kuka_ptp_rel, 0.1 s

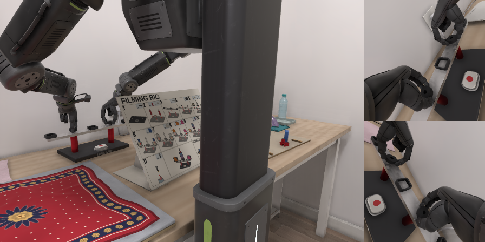R joints 72 27 -111 74 44 -30 57, 590 -96 112, -2 -1 -100, 91 41 -2, 22, tips 11 23 104, 20 56 105, 6 59 105, -8 36 47, -19 35 42. L joints 47 24 -69 73 37 -45 26, 587 71 112, -1 1 -100, -89 46 1, 23, tips 12 -21 104, 20 -56 105, 5 -56 106, -8 -36 48, -18 -35 43. Torso joints 874. Base. Camera -362 472 356, 66 -72 -22, -74 -67 1

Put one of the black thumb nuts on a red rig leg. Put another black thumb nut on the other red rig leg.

R: PTP_REL {A1 -1.27, A2 -1.75, A3 1.87, A4 -0.14, A5 -2.30, A6 -7.94, A7 8.76}
R: GRIP(7.0)
L: PTP_REL {A1 1.21, A2 -0.99, A3 -0.02, A4 -4.30, A5 12.41, A6 -0.75, A7 -19.11}
L: GRIP(7.3)
L: SET_thumb({thumb_x 0.1, thumb_y 0.9, thumb_z 0.0})
